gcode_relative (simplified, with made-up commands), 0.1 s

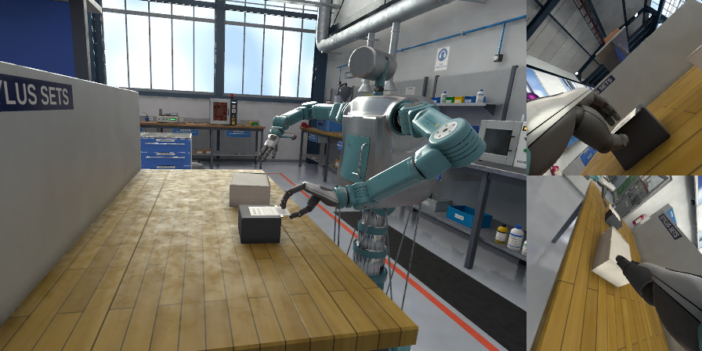R 431 -280 111, 20 -7 -98, 54 84 5, 30, tips 56 104 74, 27 144 97, 4 153 101. L 500 329 80, 77 -4 -64, -64 3 -77, 28, tips 15 -25 124, 21 -68 125, 4 -68 125. Base. Camera 767 1152 365, -21 -95 -21, -98 21 5

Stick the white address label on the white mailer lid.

T1 G91 G1 X0.0 Y0.0 Z0.0 A0.0 B0.0 C0.0 S29.4
T2 G91 G1 X3.3 Y-0.3 Z-0.2
